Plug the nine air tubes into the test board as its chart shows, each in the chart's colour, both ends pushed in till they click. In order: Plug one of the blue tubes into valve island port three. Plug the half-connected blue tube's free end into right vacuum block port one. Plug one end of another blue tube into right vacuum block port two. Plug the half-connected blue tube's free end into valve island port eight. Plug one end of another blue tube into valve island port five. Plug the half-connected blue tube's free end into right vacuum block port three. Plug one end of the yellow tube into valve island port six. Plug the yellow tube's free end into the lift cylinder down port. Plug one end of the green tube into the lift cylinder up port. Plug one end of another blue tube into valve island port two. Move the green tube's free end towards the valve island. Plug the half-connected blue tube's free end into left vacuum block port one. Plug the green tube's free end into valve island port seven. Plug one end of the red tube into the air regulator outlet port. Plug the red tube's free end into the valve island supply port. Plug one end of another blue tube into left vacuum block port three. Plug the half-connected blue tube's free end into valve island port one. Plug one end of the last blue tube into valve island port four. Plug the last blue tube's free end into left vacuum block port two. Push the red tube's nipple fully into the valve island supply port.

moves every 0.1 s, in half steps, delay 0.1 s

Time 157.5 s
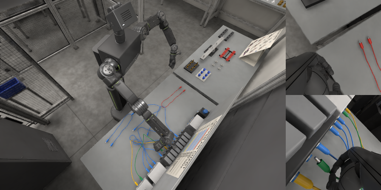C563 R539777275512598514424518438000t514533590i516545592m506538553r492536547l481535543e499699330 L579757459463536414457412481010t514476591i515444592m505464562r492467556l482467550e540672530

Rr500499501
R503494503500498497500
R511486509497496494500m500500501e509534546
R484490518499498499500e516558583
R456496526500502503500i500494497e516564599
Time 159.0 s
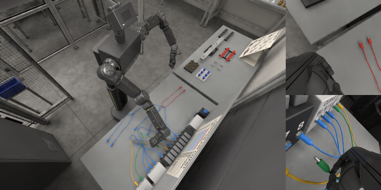C563 R531775282512598514424518438000t514533590i516545592m506538553r492536547l482535543e502712353 L579757459463536414457412481010t514476591i515444592m505464562r492467556l482467550e540672530

hold
Rm500500501
hold
Re513486502
Re527470506
R497498500e536456507
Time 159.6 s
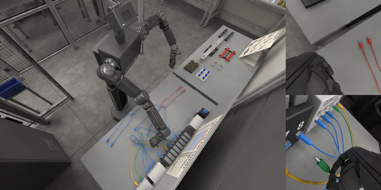C563 R531775282512598514424518438000t514533590i516545592m505538554r492535548l482535544e503712354 L579757459463536414457412481010t514476591i515444592m505464562r492467556l482467550e540672530

Ri500495497e539448505
R499498501500500500500t501505498i500494497e540442499
Rt501506497i501493496m500500499r499501499e536440495
Rt502507497l500500499e533438489
Rt502508496i502492495e528440483
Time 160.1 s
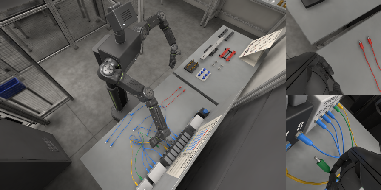C563 R531775282512598514424519438000t514533590i516545592m506538554r492535548l482535544e510702355 L579757459463536414457412481010t514476591i515444592m505464562r492467556l482467550e540672530

Rt502509495i502491494m500500499r500500499e522440477
Re517442474
Re512444468
Re506446465
R496498504500496500500e506446471
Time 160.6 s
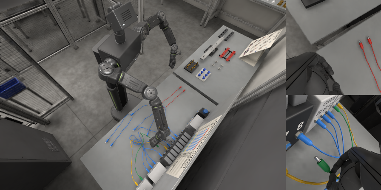C563 R531775282512598514424518438000t514533590i516545592m506538553r491536547l481535543e515689351 L579757459463536414457412481010t514476591i515444592m505464562r492467556l482467550e540672530

R487492512499484501500t502507496i502492495e513444496
R476488524494470503500i501493496e523444528
R466486534491458505500i501492495
R460492539491454505500t502508496i502491495
R457502536490452507500t502509495
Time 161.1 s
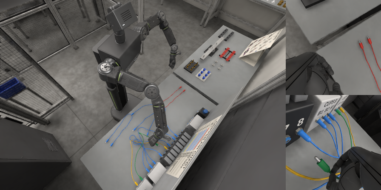C563 R528773285510599513433516428000t514533590i516545592m506538553r491536547l481535543e519678351 L579757459463536414457412481010t514476591i515444592m505464562r492467556l482467550e540672530

R457512533490454507500
R460524528491454505500
R463534525490454504500i502491494
R471542521490454504500
R475546517489454502500
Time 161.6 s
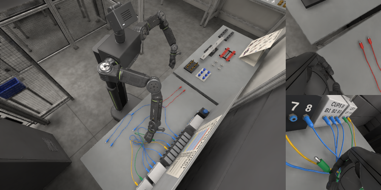C563 R521776291502600508460509409000t514533590i516545592m506537553r491536547l481535543e521674358 L579757459463536414457412481010t514476591i515444592m505464562r492467556l482467550e540672530

R481550515490454501500
R485550511492458500500
R488548505492466500500e488532481
R491542502494474500500t502508495
R494532500496484498500t501503497i501497496m500500502r500500501l501500501
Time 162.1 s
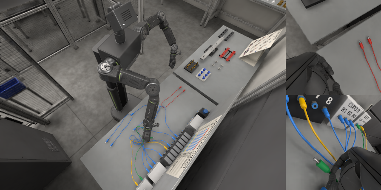C563 R517786294500600502489502401000t514533590i516545592m506538553r491536547l481535543e520680356 L579757459463536414457412481010t514476591i515444592m505464562r492467556l482467550e540672530

R496522498t500494500i499506499m500500505r500498505l501499505
R497512500t500489501i498512500m500499509l500499505
Rt500488502i498513501m500499507r500499503l500499503
R496508501t500487503i499508500r500500502l500500501
R496506501t500487504l500500501
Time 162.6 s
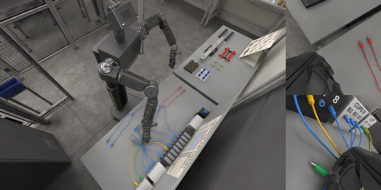C563 R517790294500600500497500400004t514529588i514555592m506536561r491534552l482534547e519682354 L579757459463536414457412482010t514476591i515444592m505464562r492467556l482467550e540672530

R494496503t500488503i500500499r500500502
R494482503t499490502i500499500l500500501e506490513
R496458501t500494501r500500502e512470519
R497448500t500502500l501500501e513460520
R497458500t500506500
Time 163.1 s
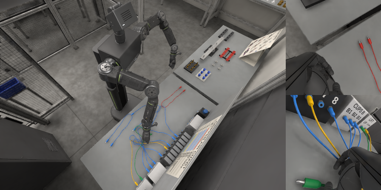C563 R517787294500600500496500400019t514515591i514557591m506536562r491534554l481534549e519680355 L579757459463536414457412481010t514476591i515444592m505464562r492467556l482467550e540672530

Rt500506499r500500501
Rl500499501
hold
hold
hold
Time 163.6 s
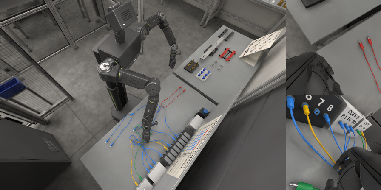C563 R517782294500600500496500400013t514521590i514557591m506536562r492534556l482533550e520676356 L579757459463536414457412481010t514476591i515444592m505464562r492467556l482467550e540672530

hold
hold
hold
hold
hold
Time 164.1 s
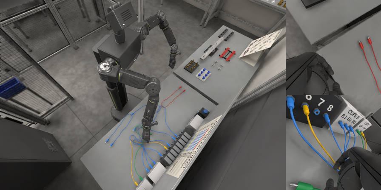C563 R517782294500600500496500400013t514521590i514557591m506536562r492534556l482533550e521676356 L579757459463536414457412481010t514476591i515444592m505464562r492467556l482467550e540672530

hold
hold
R499482499512510508500t500502500i500498500
R499466493519520515500r500500499
R496458490520522519500t500501500i500499500r500499500
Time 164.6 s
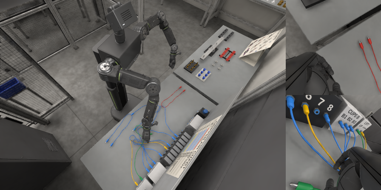C563 R517782294499600501495501400012t514522590i514556591m506536562r492534556l482533550e521675356 L579757459463536414457412481010t514476591i515444592m505464562r492467556l482467550e540672530

R498464491520518517500t500501500i500498500r500500499e503478500
R500470494519514512500t500504498i501495498m500500499r500500498l500500498e501486499
R504476499518512508500t500501500i500500501m500500501r500501500l501500500e501492501
R503474497518514508500i500502501r500500501e500492497
R502466493523520514500t500498501l500500501e497488484
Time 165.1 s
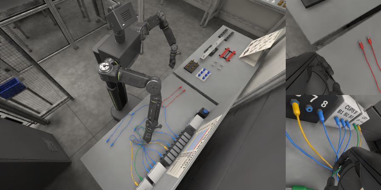C563 R517775293490598516482514403007t514525589i515552591m506536561r492534554l482533549e521669354 L579757459463536414457412481010t514476591i515444592m505464562r492467556l482467550e540672530

R501456489529524520500e491480463
R498448486533528521500e484472447
R497446484533530521500e478472434
R494448487535528517500e472470428
R490452492535526509500e468470429
